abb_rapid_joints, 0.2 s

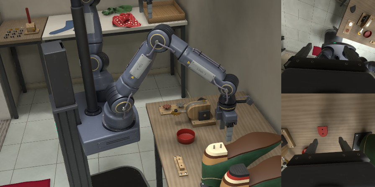R joints 1 29 -45 87 6 58 -29, 420 -487 121, 0 0 -100, -24 -97 0, 72. L joints -32 6 2 69 -18 115 28, 340 164 464, 0 0 -100, 0 -100 0, 110. Torso joints 482. Base. Camera -251 -1455 990, 27 82 -50, 94 -35 -7
T_ROB_R: MoveAbsJ [1.3,28.9,-45.2,87.2,5.9,58.1,-29.3], vmax, fine, tool0;
T_ROB_R: g_MoveTo 71.8;
T_ROB_L: MoveAbsJ [-32.3,6.0,2.5,69.5,-18.4,115.2,28.5], vmax, fine, tool0;
T_ROB_L: g_MoveTo 110.0;
Set_torso [482.3];
Set_base [0.0,0.0,0.0];

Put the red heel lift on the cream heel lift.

T_ROB_R: MoveAbsJ [1.1,33.8,-43.1,89.1,8.1,52.6,-26.7], vmax, fine, tool0;
Set_base [0.1,0.0,0.0];
